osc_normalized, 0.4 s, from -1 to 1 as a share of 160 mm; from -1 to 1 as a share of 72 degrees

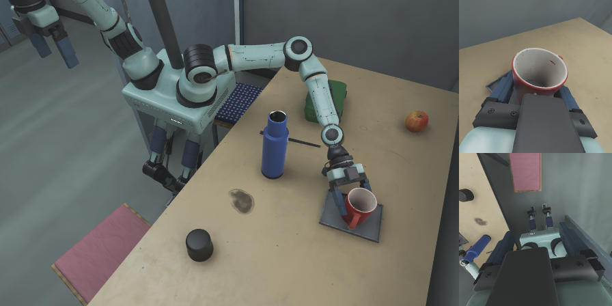R 297 10 446, 0 0 -100, 0 -100 0, 94. L 84 794 52, 63 63 -45, 71 -71 0, 78. Camera 650 740 845, -54 -36 -76, -51 86 -4

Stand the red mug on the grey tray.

[0.000, 0.000, 0.000, 0.000, 0.000, 0.000, -1.00, -0.015, -0.008, -0.010, -0.002, -0.002, 0.002, -1.00]
